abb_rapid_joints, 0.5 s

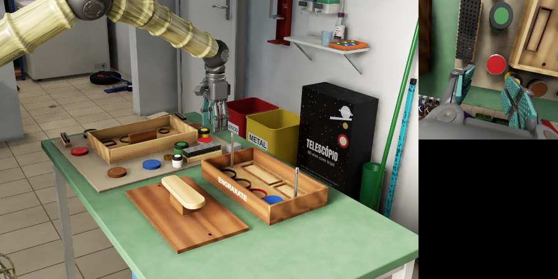R joints 122 13 27 70 -34 -62 19, 926 -168 86, -1 0 -100, -7 100 0, 64. Torso joints 526. Camera 291 -1533 633, 38 85 -37, 91 -41 0
MoveAbsJ [122.5,12.8,27.3,70.3,-34.1,-62.0,19.3], vmax, fine, tool0;
g_MoveTo 64.4;
Set_torso [526.0];

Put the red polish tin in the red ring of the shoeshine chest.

MoveAbsJ [124.0,11.3,24.5,71.8,-30.9,-60.9,30.2], vmax, fine, tool0;
